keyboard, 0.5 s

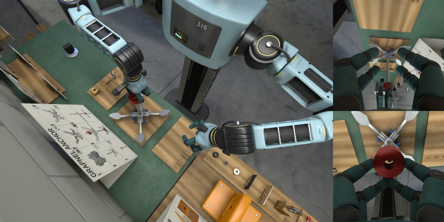R -100 612 329, 0 100 0, -70 0 71, 41, tips 19 -28 131, 19 30 131, -19 6 125, -19 -6 125. L 112 605 156, -38 89 27, -58 0 -81, 30, tips 18 23 131, 19 -23 131, -19 -24 131, -19 23 131. Base. Camera 843, 3 92 38, 100 -3 0

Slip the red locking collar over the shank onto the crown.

R> f10 x15
